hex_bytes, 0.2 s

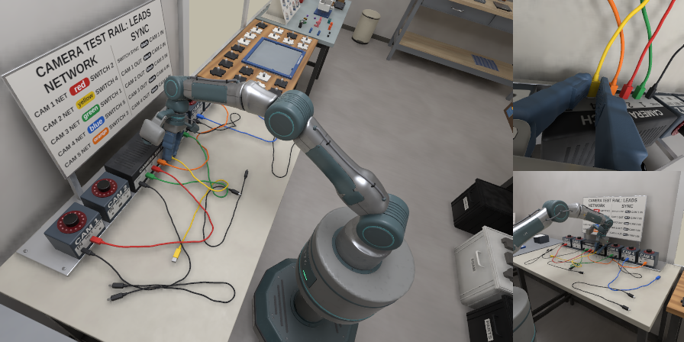R -180 792 718, -13 93 -35, -32 -37 -87, 13. Base. Camera 842, 13 74 66, 99 -17 0

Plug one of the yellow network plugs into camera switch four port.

7E17FF803800800800FED800800800
